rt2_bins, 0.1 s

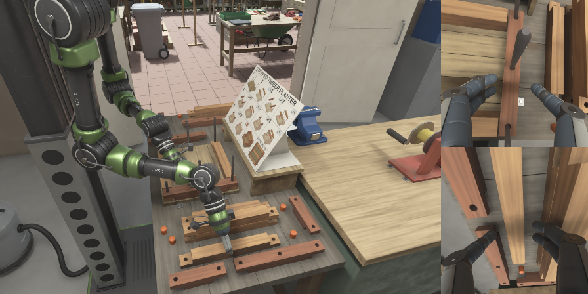R 382 -428 891, 21 0 -98, 0 100 0, 60, tips 0 -39 146, 12 37 147, -12 38 147. L 311 -155 929, 44 -6 -89, -1 -100 6, 56, tips 0 36 145, 12 -37 147, -12 -38 146. Base. Camera 231 -921 1626, 21 78 -59, 97 -25 1

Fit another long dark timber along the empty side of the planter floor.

0 128 128 128 128 128 128 133 128 128 128 128 128 128 128 128 128 129 132 146 130 129 128 133 128 129 128 128 128 128 128 128 128 128 128 128
